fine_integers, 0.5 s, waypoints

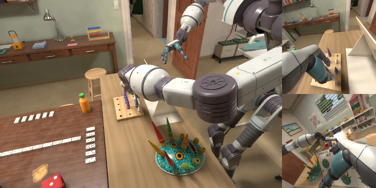R 382 -282 1076, -1 91 -42, 100 2 0, 119, tips 21 -14 152, 30 130 154, 6 130 154. L 683 -176 920, -31 -6 -95, -50 86 11, 14, tips 21 -34 154, 23 -82 154, 9 -54 93. Base. Camera 763 661 1541, -12 -79 -60, -98 18 -4
38214,-28231,107631,-15058,-15385,-9632,11900,2135,-1354,15193,2991,12966,15358,578,13033,15449,68330,-17613,91953,7500,-27203,-353,1441,2143,-3351,15351,2320,-8235,15432,858,-5429,9288,0,0,0

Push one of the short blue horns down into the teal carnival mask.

38198,-28253,107649,-15051,-15376,-9650,11900,2126,-1344,15195,2996,12954,15362,572,13022,15453,69336,-21457,89341,5086,-27698,-646,1421,2151,-3346,15347,2309,-8270,15437,825,-5418,9296,1,1,1
